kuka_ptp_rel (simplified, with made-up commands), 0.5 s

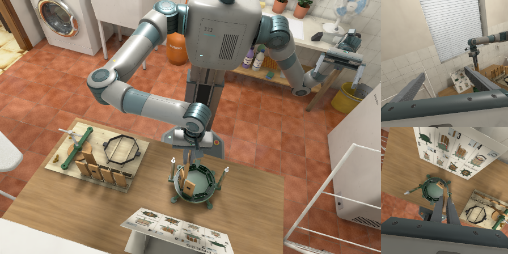R joints 83 25 -78 98 -96 99 69, 606 -80 362, 0 0 -100, 7 -100 0, 11. L joints -11 37 85 143 -64 82 -16, 322 433 605, 87 -48 -7, -49 -86 -16, 128. Torso joints 882. Base. Camera 1039 -125 1148, -60 4 -80, -7 99 11

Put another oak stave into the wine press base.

R: PTP_REL {A1 -3.64, A2 -11.69, A3 -2.48, A4 -7.05, A5 -5.22, A6 -2.59, A7 22.77}
R: GRIP(0.0)
L: PTP_REL {A1 0.00, A2 0.06, A3 0.02, A4 0.19, A5 -0.01, A6 -0.08, A7 0.19}
